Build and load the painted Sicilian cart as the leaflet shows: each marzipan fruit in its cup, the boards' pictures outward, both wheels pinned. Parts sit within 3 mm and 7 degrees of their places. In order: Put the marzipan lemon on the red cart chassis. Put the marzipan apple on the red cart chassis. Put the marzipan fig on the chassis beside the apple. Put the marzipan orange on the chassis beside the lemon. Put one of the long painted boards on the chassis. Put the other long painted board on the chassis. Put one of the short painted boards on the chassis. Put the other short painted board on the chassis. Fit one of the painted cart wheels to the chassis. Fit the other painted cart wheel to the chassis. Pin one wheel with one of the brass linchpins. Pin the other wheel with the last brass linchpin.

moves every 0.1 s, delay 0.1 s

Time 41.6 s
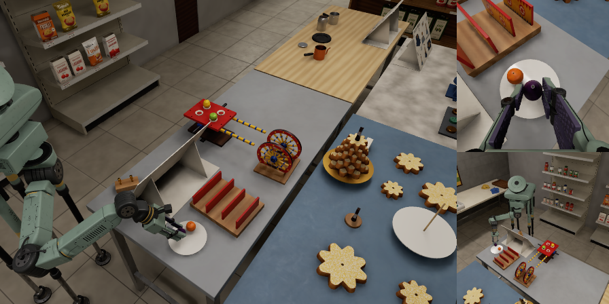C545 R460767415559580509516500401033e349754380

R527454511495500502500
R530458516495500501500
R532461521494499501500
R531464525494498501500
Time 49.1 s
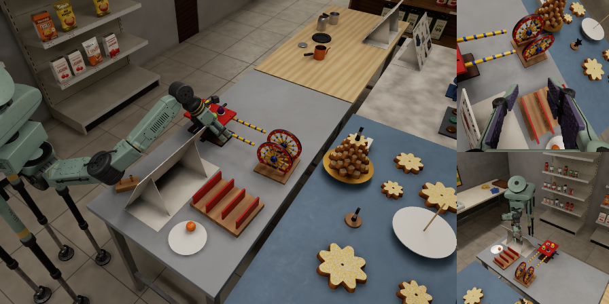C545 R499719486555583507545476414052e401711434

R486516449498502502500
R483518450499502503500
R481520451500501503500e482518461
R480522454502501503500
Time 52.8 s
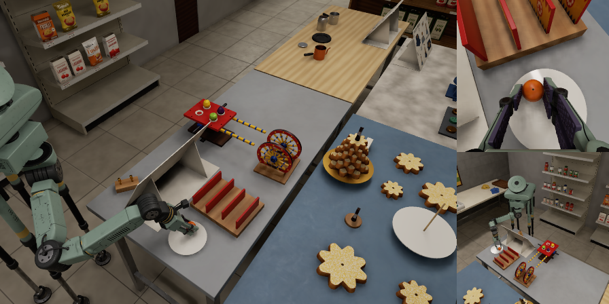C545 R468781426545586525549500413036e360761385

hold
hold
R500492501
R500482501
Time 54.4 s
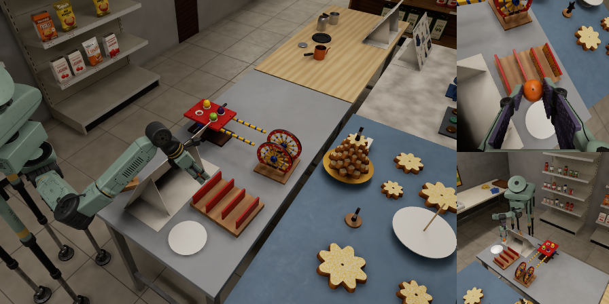C545 R483729455550586505544480413035e387720407

R522480547498501497500
R521482548500500496500
R520485549
R520487552502499497500
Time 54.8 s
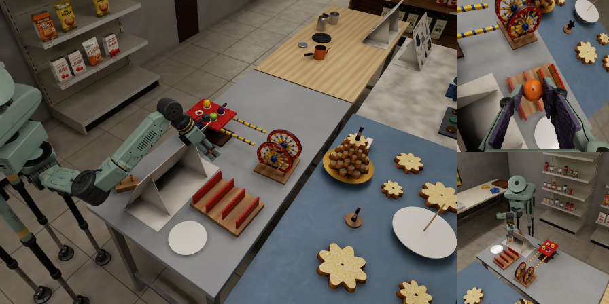C545 R492721475553585504543477412035e397712424

R518489554503498498500
R516491553504498498500
R513493554505498499500
R510495556506498499500
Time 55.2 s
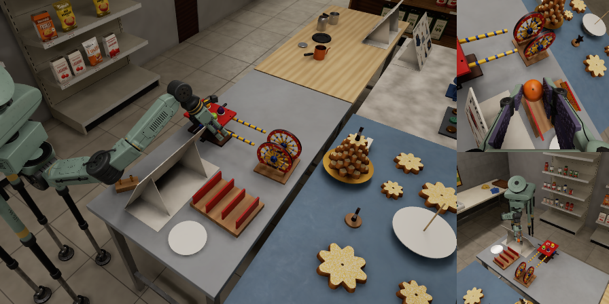C545 R499717498554584510545482413035e404709443

R505497556506498500500
R502499556505498501500e507503541
R497501557505498501500
R492504557506498502500
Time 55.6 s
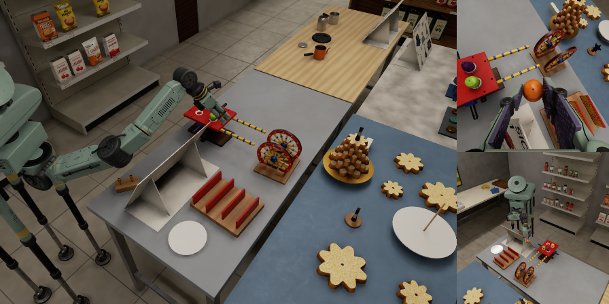C545 R500717522552583518548489413035e407709461

R486505555505498502500
R482507553504498503500
R477510551504498503500
R473513549503499503500
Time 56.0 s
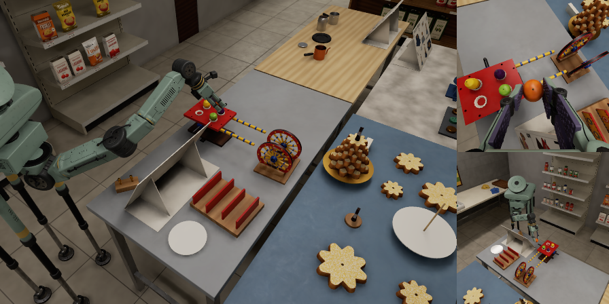C545 R492720545548584525550497414035e407710472

R471517544502499502500
R469520542501499502500
R468525538500499502500
R468528534500499502500
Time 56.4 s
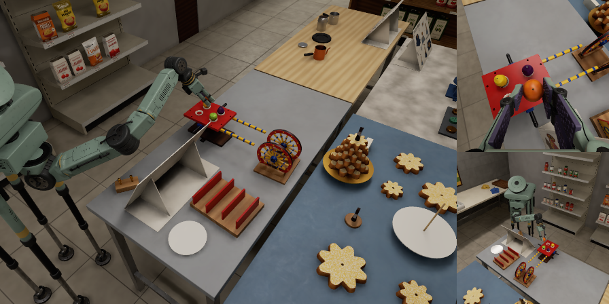C545 R479728564545585527551500414035e408713477

R474533526
R481535518e507518500
R488529510
R494520504
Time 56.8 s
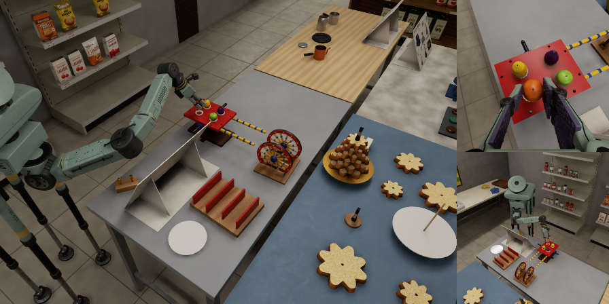C545 R470742572545585527551500414035e411720477

R498510501
R500503500
hold
hold
R500505500
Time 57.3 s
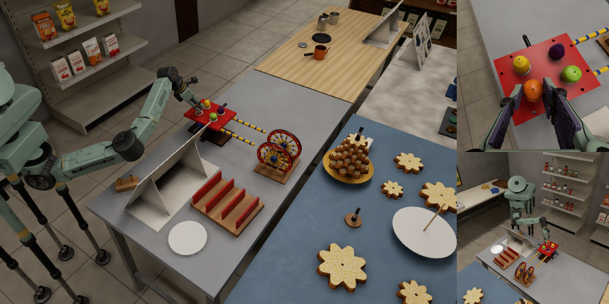C545 R470745572544586527551500414035e411721476

R500511500499500501500
R500514500
R500512500
R500507499
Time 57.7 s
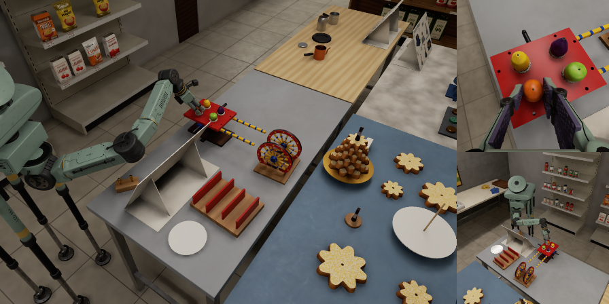C545 R470750572543586526551500414035e412723476

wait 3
R500500501500500500512
hold
R500500500
hold
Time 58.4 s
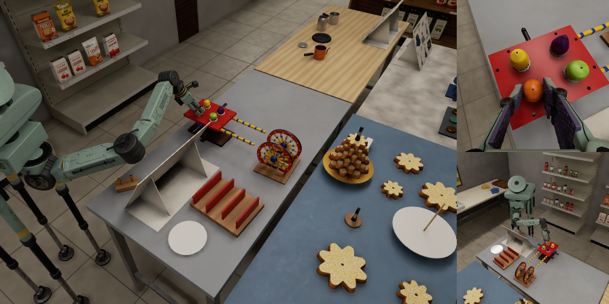C545 R470750572544586526551500414035e412724476

hold
hold
hold
hold
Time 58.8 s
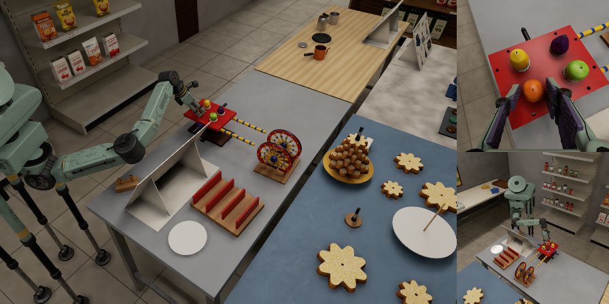C545 R470750572544586526551500414047e412724476

hold
hold
R500491500
R500482500
R499471500
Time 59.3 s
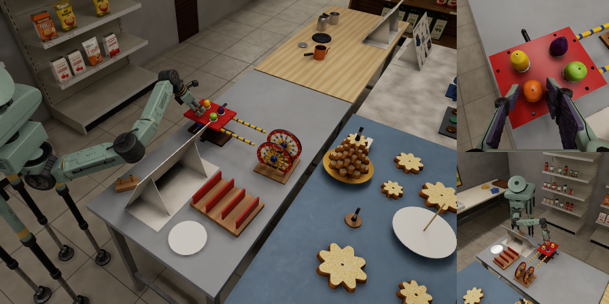C545 R470746572544586526551500414047e411722476

R499465500500499500487
R498462501501498501500
R493463502502495503500
R486465503505490505500
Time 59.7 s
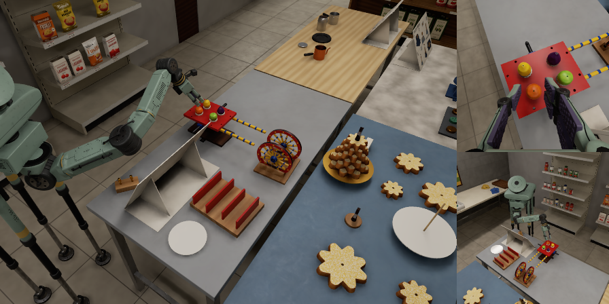C545 R468731573541587529555503416034e408714480

R479466503508486507500
R475462502510481508500
R471456501512478509500
R471455499513478507500
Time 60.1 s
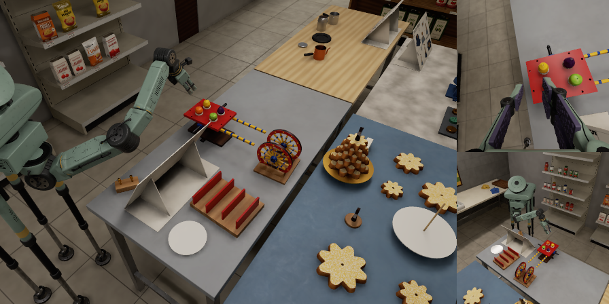C545 R458714574521585549573520435034e408712478

R473457497513480505500
R477464496512483504500
R482471496510486503500
R488479497507490502500
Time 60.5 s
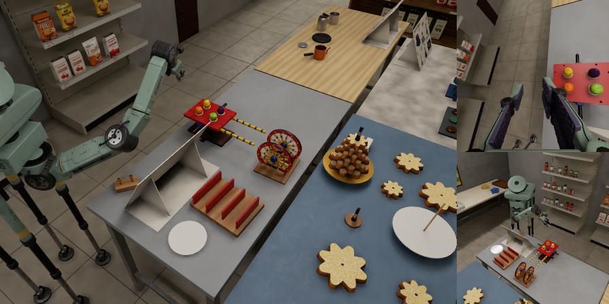C545 R448698572501575566585534460034e407711475

R492486498505493501500
R496493499e501503502
hold
hold
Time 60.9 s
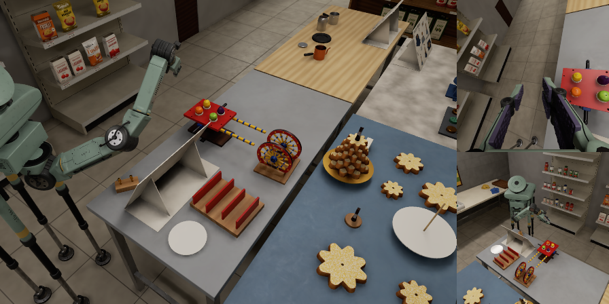C545 R446694571496572569587536467034e408711476

hold
R499500500
R497496500501498500500
R491487498505494500500
R482474495509488500500
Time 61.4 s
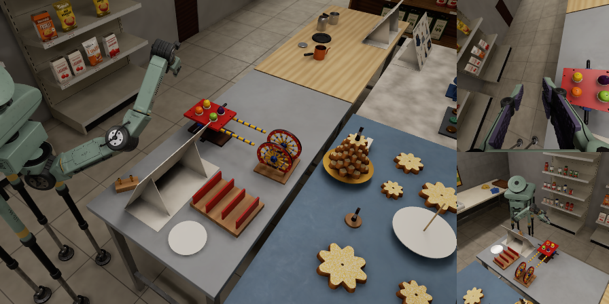C545 R445693571495571570588537469034e408711476

R473460490515481500500
R465445483521475499500e498495495
R458433472527470497500e498494493
R453422458534466494500e499495493
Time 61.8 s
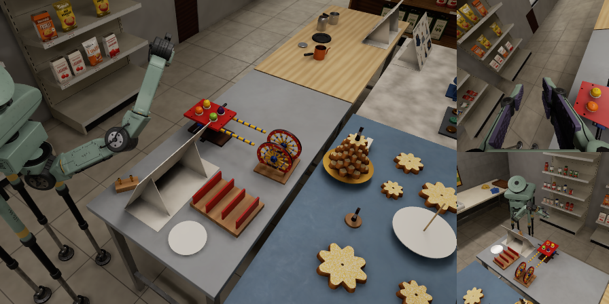C545 R432674566473552581592538506034e407709473

R451414440541464492500e500496492
R453412421547463490500e498496492
R458417403553464488500e498496491
R465427387558467488500e499497490
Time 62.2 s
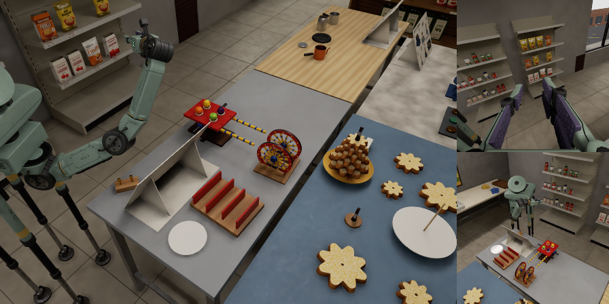C545 R412638538435509575576502565034e406707469

R473440374561469489500e499499490
R483457369561472491500e499499491
R492475372559476494500e501500492
R501491382555479496500e499501494
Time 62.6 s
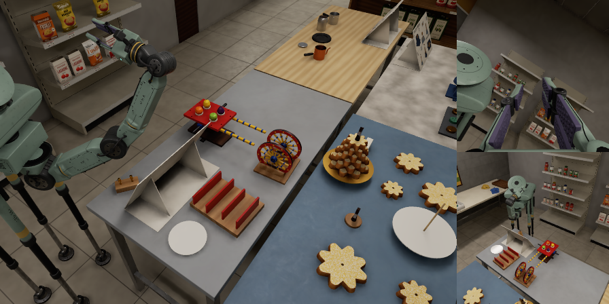C545 R402615485409473532542432560034e406706464

R507503397549482498500e500500496
R510510416542484500500e500500497
R511513433534487501500e500501498
R508511457522491501500e501501499
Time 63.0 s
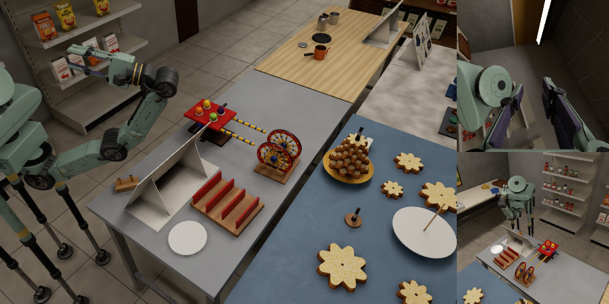C545 R405617444406468489531406511034e406706462

R504507477512495500500
R502503492
hold
hold
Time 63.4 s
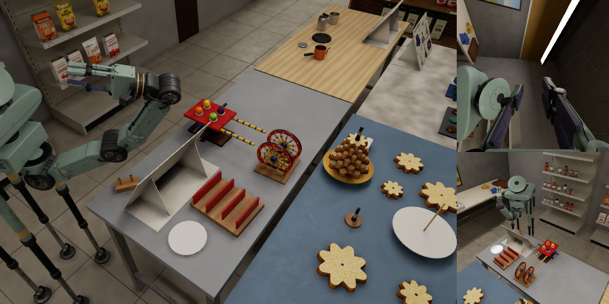C545 R407620435407470479531405498034e405706461

hold
B501502500
B502506500
B504513500
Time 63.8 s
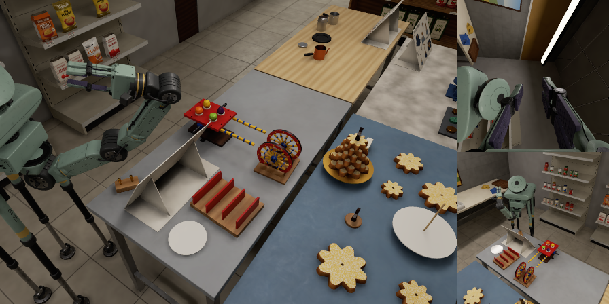C545 R407619436407470479531405498034e406706462

B506519500
B507525500
B509530500
B510534499
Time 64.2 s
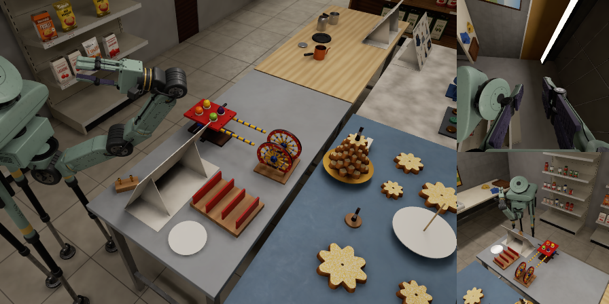C545 R412619445407470479531405498034e411706472

B511537499
B512540500
B513541500
B513542500
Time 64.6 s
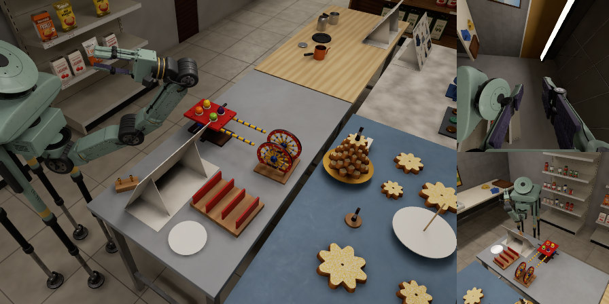C545 R420619461407470479531405498034e419706487

B512542500
B512541500
B512538499
B511535499
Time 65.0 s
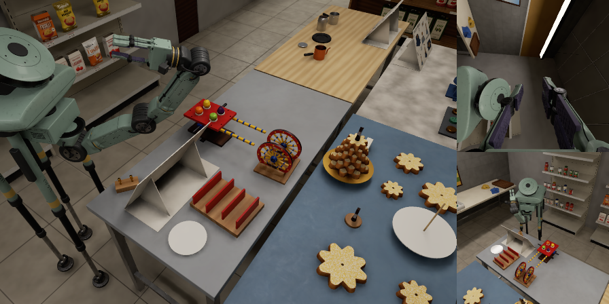C545 R428619478407470479531405498034e427706503

B509531500
B508527500
B506522500
B505516500
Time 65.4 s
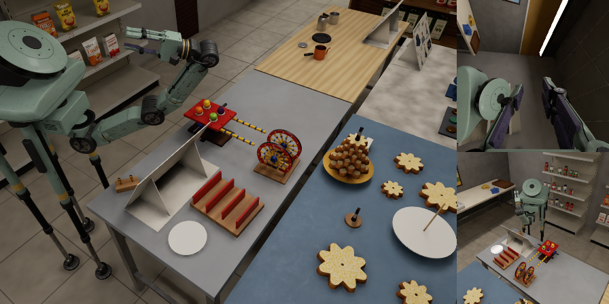C545 R434620488407470479531405498034e433706514

B503510500
hold
B506504500
B515510500
